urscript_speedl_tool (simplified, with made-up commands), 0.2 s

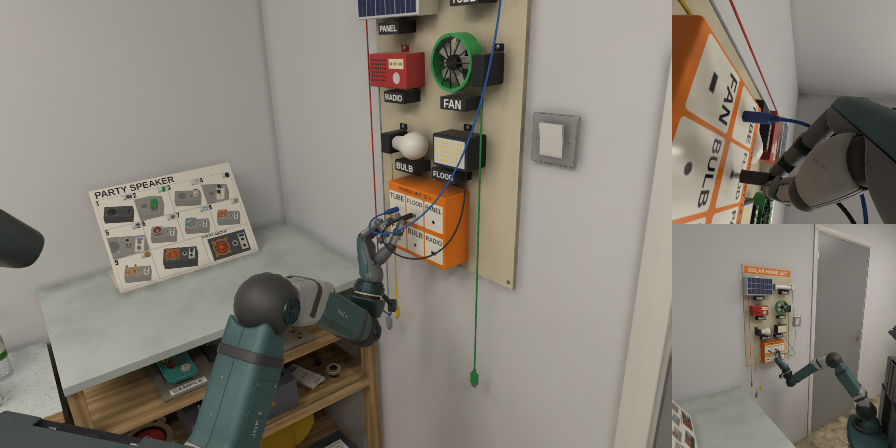R 102 404 1038, 73 -67 7, -58 -56 59, 0, tips 13 39 125, 16 57 127, 7 44 67. Base. Camera 1454, -3 36 93, 100 7 0

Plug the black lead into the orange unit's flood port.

speedl(in_tool([0.008, -0.003, 0.005, 0.00, 0.00, 0.00]), a=5)
rq_move(255)
set_thumb([-0.001, 0.005, -0.001])
set_index([0.000, -0.006, -0.003])
set_middle([0.000, 0.000, 0.000])
set_base([0.000, 0.000, 0.00])
